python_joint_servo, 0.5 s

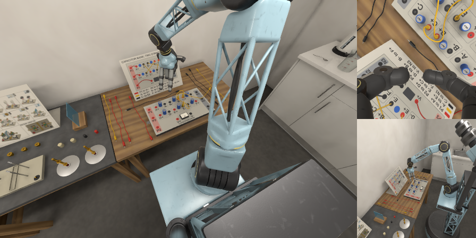R joints 36 21 39 111 -37 50 -109, 675 -105 239, 14 -26 -96, -66 69 -28, 19, tips 0 -23 158, 30 125 157, 0 20 159, -30 125 157. Torso joints 510. Base. Camera 4 174 790, 51 -24 -83, -43 -90 0
arm.servo_j([0.620, 0.364, 0.677, 1.939, -0.650, 0.877, -1.898])
arm.gripper.move(0.019)
arm.move_thumb(0.000, -0.023, 0.158)
arm.move_index(0.030, 0.125, 0.157)
arm.move_middle(0.000, 0.020, 0.159)
arm.move_ring(-0.030, 0.125, 0.157)
torso.move(0.510)
base.move(0.000, 0.000, 0.000)

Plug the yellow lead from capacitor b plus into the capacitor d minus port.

arm.servo_j([0.755, 0.489, 0.575, 1.766, -0.372, 0.954, -1.718])
arm.move_middle(0.000, 0.020, 0.160)
arm.move_ring(-0.030, 0.125, 0.156)
